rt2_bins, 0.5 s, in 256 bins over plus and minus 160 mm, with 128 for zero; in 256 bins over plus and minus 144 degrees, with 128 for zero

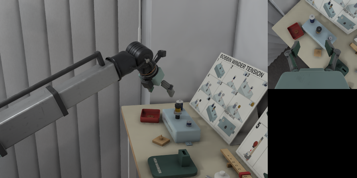R 774 523 191, 37 55 -75, 83 -56 0, 80. Base. Camera 694 -557 576, -2 94 -33, 100 2 0

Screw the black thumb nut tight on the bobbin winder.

1 128 128 128 128 128 128 44 128 128 128
